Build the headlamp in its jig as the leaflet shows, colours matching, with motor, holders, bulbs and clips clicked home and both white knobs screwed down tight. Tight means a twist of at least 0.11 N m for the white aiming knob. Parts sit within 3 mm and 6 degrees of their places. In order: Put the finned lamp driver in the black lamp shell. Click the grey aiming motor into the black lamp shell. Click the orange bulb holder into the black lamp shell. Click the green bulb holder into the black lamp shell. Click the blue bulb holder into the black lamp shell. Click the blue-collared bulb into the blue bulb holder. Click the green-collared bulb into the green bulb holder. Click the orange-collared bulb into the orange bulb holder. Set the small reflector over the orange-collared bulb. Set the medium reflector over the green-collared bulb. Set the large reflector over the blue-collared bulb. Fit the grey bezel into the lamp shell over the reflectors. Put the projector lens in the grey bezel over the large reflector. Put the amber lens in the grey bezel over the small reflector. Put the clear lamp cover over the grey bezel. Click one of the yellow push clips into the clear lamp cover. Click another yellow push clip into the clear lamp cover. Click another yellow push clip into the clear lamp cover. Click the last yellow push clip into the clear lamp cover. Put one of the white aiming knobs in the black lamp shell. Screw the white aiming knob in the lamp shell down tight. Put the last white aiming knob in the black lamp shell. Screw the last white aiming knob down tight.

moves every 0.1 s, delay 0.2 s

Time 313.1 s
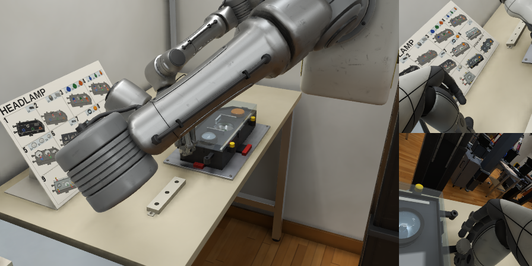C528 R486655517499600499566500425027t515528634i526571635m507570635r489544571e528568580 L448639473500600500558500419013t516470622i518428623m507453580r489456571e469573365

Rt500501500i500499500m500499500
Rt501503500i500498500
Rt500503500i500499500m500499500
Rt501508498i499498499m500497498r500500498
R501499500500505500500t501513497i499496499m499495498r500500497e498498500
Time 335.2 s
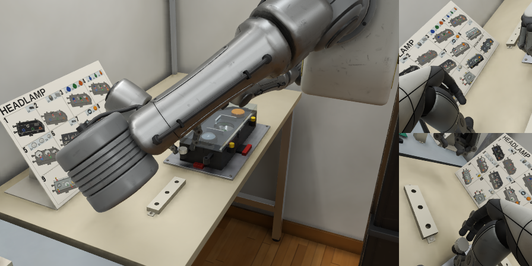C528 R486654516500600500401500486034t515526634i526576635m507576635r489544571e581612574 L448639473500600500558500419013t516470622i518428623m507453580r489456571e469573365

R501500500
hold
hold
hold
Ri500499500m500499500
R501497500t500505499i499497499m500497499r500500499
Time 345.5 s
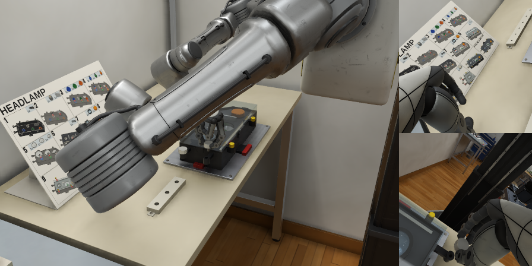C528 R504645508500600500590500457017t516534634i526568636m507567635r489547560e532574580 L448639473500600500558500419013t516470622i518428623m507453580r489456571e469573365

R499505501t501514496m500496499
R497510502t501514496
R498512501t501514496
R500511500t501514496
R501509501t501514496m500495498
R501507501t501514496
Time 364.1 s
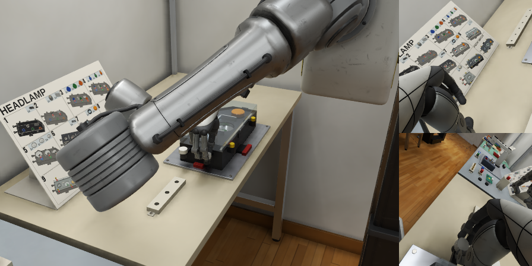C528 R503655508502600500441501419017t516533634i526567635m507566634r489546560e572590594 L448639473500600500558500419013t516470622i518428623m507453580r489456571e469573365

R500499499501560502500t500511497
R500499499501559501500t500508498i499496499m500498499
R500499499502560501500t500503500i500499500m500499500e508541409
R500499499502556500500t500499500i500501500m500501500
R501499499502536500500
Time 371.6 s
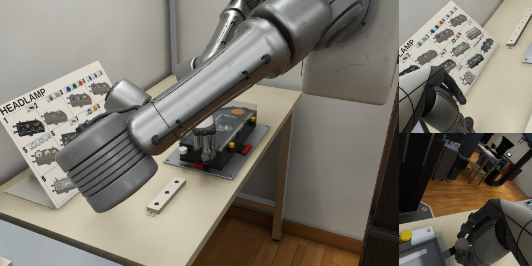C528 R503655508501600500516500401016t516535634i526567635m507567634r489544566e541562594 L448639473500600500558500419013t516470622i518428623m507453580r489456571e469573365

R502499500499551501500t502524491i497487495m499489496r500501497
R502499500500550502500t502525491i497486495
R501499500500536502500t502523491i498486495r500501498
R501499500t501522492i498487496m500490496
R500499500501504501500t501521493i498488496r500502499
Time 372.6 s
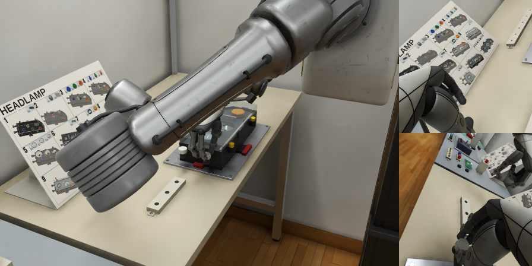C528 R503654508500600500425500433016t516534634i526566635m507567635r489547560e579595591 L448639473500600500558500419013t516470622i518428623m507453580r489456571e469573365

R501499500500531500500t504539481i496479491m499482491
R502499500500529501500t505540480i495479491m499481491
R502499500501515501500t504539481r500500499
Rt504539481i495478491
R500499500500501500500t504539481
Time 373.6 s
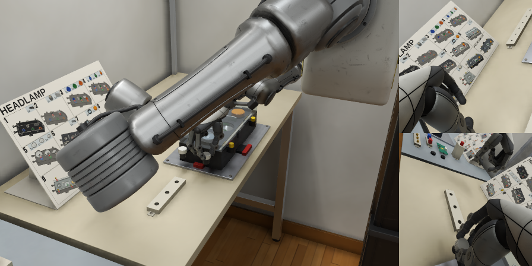C528 R503654509500600500407500463013t516536634i528565635m504564634r489546560e589609579 L448639473500600500558500419013t516470622i518428623m507453580r489456571e469573365

R502499500500516500500t504539480i493478490
Rt503538481
Rt503538481i494477490m502481490
R501500501500502500500t503538481
R501500500500515500500t503538481
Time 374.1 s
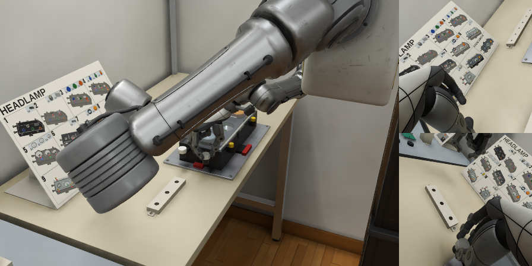C528 R503654508500600500400500493014t516536633i526566635m503566634r489546560e593616569 L448639473500600500558500419013t516470622i518428623m507453580r489456571e469573365

R501500499500531500500t502534484i492480491m500483492
R501499499500529500500t503538481i491479490m500481490
R501499500t503538481i491479490
Rt503537481m500478489
Rt503537481
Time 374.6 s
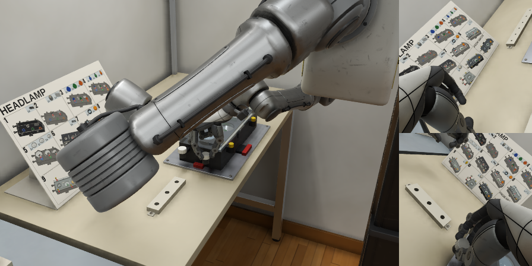C528 R503654508500600500403500525013t516537633i528563635m507569635r489546560e596624555 L448639473500600500558501419013t516470622i518428623m507453580r489456571e469573365

Rt503538481m497479490
Rt504539481i497477490
R502500501500507500500t504539481
R502500501500524500500t504539481e497511468
R502500501500532499500t504539481
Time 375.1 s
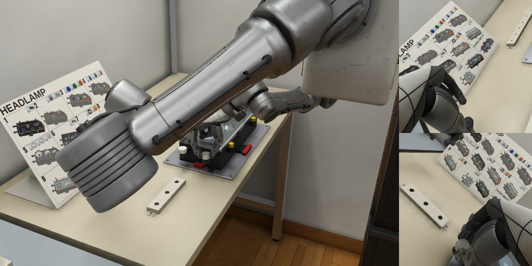C528 R503654508500600500403500526015t516535634i525566635m507567635r489546560e596624553 L448639473500600500558500419013t516470622i518428623m507453580r489456571e469573365

R502500501501522499500t503539481
R503500502501509500500t503539481i496480491m498478489
Rt503539481i497482492
R503499504500501500500t503539481
Rt501525491i497489496m501486494
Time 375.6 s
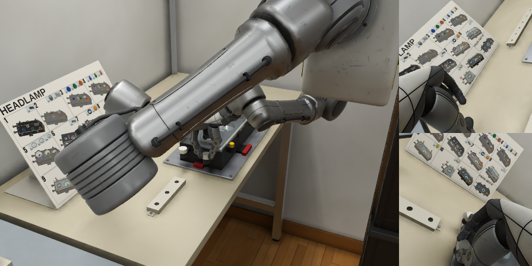C528 R502654507500600500417500555014t516535634i526562634m505568635r489546560e595628541 L448639473500600500558500419013t516470622i518428623m507453580r489456571e469573365

Rt500504499i498498499m501498499
Rt500499500i499500500m501501500
Ri499501500m501502500
Rt500500499
Rt500500499i499500499m501502500
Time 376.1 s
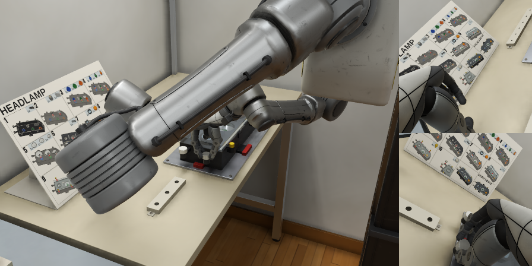C528 R503654508500600500417500556017t516533634i527564635m505568635r489546560e595628541 L448639473500600500558500419013t516470622i518428623m507453580r489456571e469573365

Rt500498499i499502499m500504500
Rt499493500i498508499m500507500r500498504
Rt499492501i498511500m500506500r500499506
Rt499495501m501503500r500500507
R501500500500492500500t500499501i500503501r500499506
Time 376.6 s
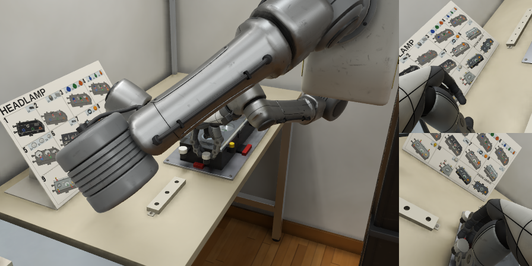C528 R503654508500600500417500556026t515529633i526569634m506573635r489546561e595628541 L448639473500600500558500419013t516470622i518428623m507453580r489456571e469573365

R501500500500471500500t500501500r500499505e501487543
R501499501500461500500r500499503
R502499502499473500500t500501500
hold
Rr500500501
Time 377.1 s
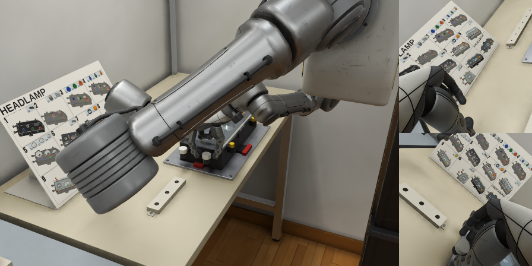C528 R503654509500600501403500522035t514525634i525576635m507576635r489544570e595623557 L448639473500600500558500419013t516470622i518428623m507453580r489456571e469573365

hold
hold
R501499501i500499500
R501497501m500499500
R501491500
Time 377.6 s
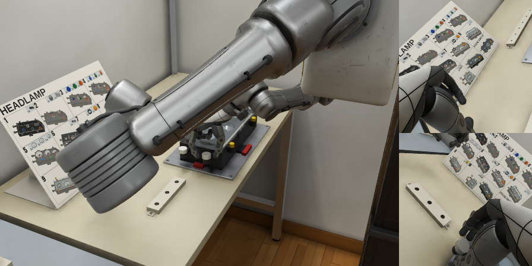C528 R503654508500600500402500519035t514526634i525576635m507576635r489544571e595623558 L448639473500600500558500419013t516470622i518428623m507453580r489456571e469573365

R500485500t500498500i501502500m500501500
R496478502t499495500i501506500m500505500
R491472505t499492500i500509500m500509500e479496506
R481469510t498490500i500510500m500511500
R475470513t499492500i500507500
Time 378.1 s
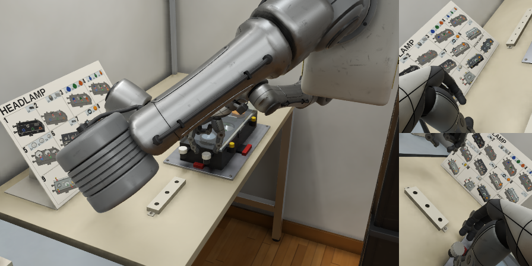C528 R502648509500600500402500519041t514522634i526579636m507579635r489544571e591622559 L448639473500600500558500419013t516470622i518428623m507453580r489456571e469573365

R475472513i500504500
R481474510
R489478506
R495484503
R499490502
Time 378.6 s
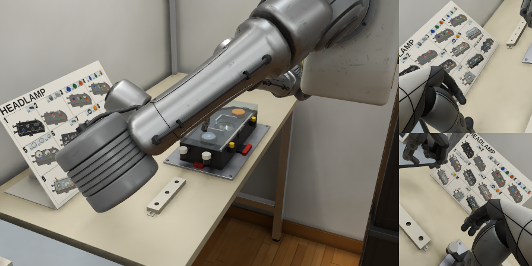C528 R490634514500600500402501519059t512513634i526588636m507588635r489544571e577619561 L448639473500600500558500419013t516470622i518428623m507453580r489456571e469573365

hold
hold
R501500500
hold
hold
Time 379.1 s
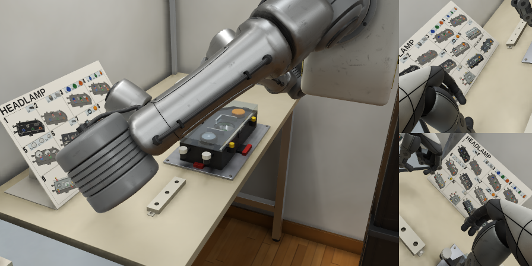C528 R489630515500600500402500519059t512513634i526588636m507588635r489544571e575618561 L448639473500600500558500419013t516470622i518428623m507453580r489456571e469573365

hold
hold
hold
hold
hold
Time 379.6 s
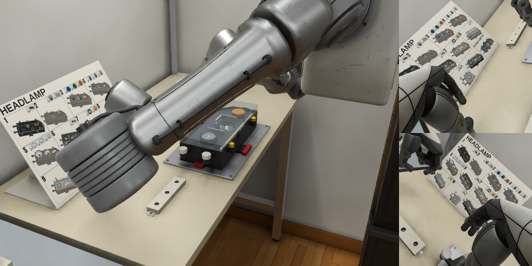C528 R489630515500600500402500519059t512513634i526588636m507588635r489544571e575618561 L448639473500600500558500419013t516470622i518428623m507453580r489456571e469573365

done
